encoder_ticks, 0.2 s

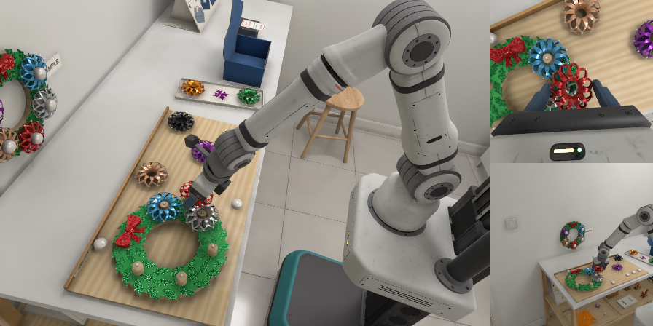R joints -23 30 113 -32 21 -119, 586 178 894, 36 -5 -93, -16 -99 0, 79. Torso joints 477. Camera 398 684 1591, 11 -69 -72, -94 -30 14
1785,2386,3339,1682,2290,694,79,477

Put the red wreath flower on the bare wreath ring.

1719,2369,3371,1657,2288,756,78,477
